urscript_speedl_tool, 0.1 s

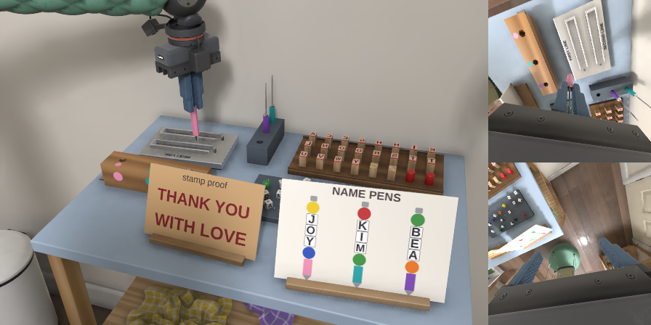R 356 225 443, 0 100 0, 85 0 -52, 110. L -110 404 845, 0 100 0, 75 0 66, 10. Camera 553, -2 54 84, 100 3 0

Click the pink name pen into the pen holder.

speedl(in_tool([-0.001, 0.001, 0.000, 0.00, 0.00, 0.00]), a=5) # right
rq_move(0) # right
speedl(in_tool([0.117, -0.211, -0.004, 0.02, -0.04, 0.09]), a=5) # left
rq_move(255) # left
